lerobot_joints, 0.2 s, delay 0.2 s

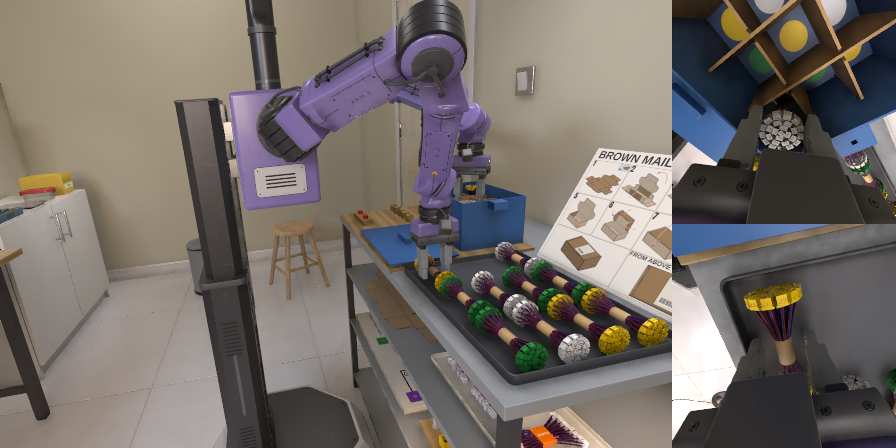R joints 127 44 23 129 -78 -51 -6, 366 -231 32, 0 0 -100, 100 -1 0, 44. L joints 114 -11 44 60 -16 -77 114, 550 -59 138, -2 -2 -100, 69 -72 0, 47. Torso joints 758. Base. Camera -6 -997 407, 18 94 -29, 97 -21 -7
{"right_j1.pos": 127.3, "right_j2.pos": 43.8, "right_j3.pos": 22.7, "right_j4.pos": 129.2, "right_j5.pos": -78.5, "right_j6.pos": -51.2, "right_j7.pos": -5.5, "right_grip.pos": 47, "left_j1.pos": 113.9, "left_j2.pos": -11.1, "left_j3.pos": 43.7, "left_j4.pos": 60.1, "left_j5.pos": -15.8, "left_j6.pos": -76.7, "left_j7.pos": 113.6, "left_grip.pos": 50, "t1.pos": 757.6, "forward.pos": 0.0, "left.pos": 0.0, "turn_left.pos": 0.0}

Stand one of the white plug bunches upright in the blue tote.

{"right_j1.pos": 127.0, "right_j2.pos": 43.8, "right_j3.pos": 22.6, "right_j4.pos": 129.1, "right_j5.pos": -78.9, "right_j6.pos": -51.0, "right_j7.pos": -5.5, "right_grip.pos": 9, "left_j1.pos": 113.9, "left_j2.pos": -11.2, "left_j3.pos": 43.7, "left_j4.pos": 60.0, "left_j5.pos": -15.7, "left_j6.pos": -76.7, "left_j7.pos": 113.6, "left_grip.pos": 66, "t1.pos": 757.6, "forward.pos": 0.0, "left.pos": 0.0, "turn_left.pos": 0.0}
